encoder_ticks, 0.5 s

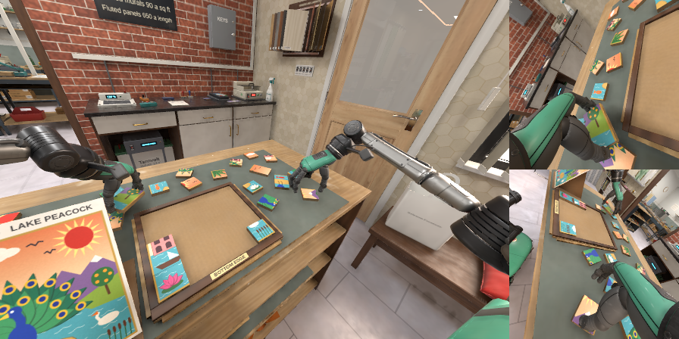R joints 75 68 -52 76 111 -86 -64, 530 -390 63, -4 0 -100, 35 94 -2, 73, tips 14 3 124, 24 91 125, 6 91 125, -10 40 66, -22 39 59. L joints 128 39 -124 92 85 -42 26, 640 154 65, 7 15 -99, -88 47 1, 81, tips 15 0 125, 24 -98 127, 6 -95 125, -10 -40 59, -21 -40 54. Torso joints 186. Base. Camera 177 -33 404, 78 -34 -52, -36 -93 7
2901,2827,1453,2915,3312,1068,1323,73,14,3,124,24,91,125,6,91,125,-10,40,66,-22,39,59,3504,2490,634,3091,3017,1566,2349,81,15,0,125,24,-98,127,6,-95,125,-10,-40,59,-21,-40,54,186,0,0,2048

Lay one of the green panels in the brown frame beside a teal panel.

2879,2826,1458,2857,3306,1110,1288,73,15,3,124,24,90,125,6,91,125,-10,40,66,-21,39,59,3515,2211,673,3094,2921,1352,2867,66,15,-5,125,23,-99,127,6,-90,125,-10,-41,58,-21,-42,52,187,0,0,2048
